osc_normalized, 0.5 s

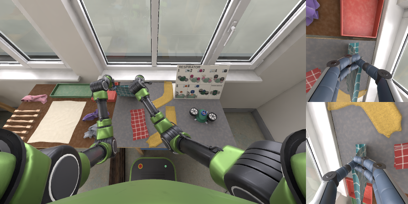R 672 93 933, 39 -1 -92, -92 0 -39, 0, tips 0 -8 145, 12 1 146, -12 2 147. L 675 314 932, 40 -1 -92, 92 0 40, 0, tips 0 7 144, 12 -2 145, -12 -3 146. Base. Head 0 57. Camera 104 2 1599, 54 0 -84, 0 -100 0

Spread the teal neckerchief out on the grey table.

[-0.231, -0.001, -0.170, 0.008, 0.087, 0.000, 1.00, 0.000, 0.000, 0.000, 0.000, 0.000, 0.000, 0.000, 0.000, 0.000, -0.235, 0.004, -0.169, 0.004, 0.094, 0.000, 0.99, 0.000, 0.000, 0.000, 0.000, 0.000, 0.000, 0.000, 0.000, 0.000, 0.000, 0.000, 0.000, 0.000, 0.000]
